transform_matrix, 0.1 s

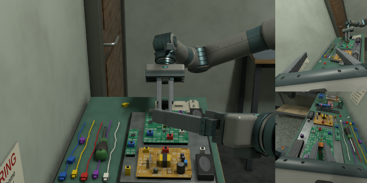R 539 61 63, -3 75 -66, 100 3 0, 21. L 482 549 291, 70 -68 -20, -70 -64 -31, 128. Base. Camera 497 1234 629, 10 -92 -39, -99 -10 -2
right matrix: -0.022 0.999 -0.025 0.539 0.658 0.034 0.752 0.061 0.753 0.000 -0.658 0.063; gripper: 0.021
left matrix: -0.084 -0.704 0.705 0.482 -0.354 -0.640 -0.682 0.549 0.931 -0.307 -0.196 0.291; gripper: 0.128
base: 0.000 0.000 0.000

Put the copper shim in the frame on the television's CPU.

right matrix: -0.022 0.999 -0.025 0.540 0.658 0.034 0.753 0.061 0.753 0.000 -0.658 0.061; gripper: 0.019
left matrix: -0.085 -0.704 0.705 0.482 -0.355 -0.640 -0.682 0.549 0.931 -0.308 -0.196 0.290
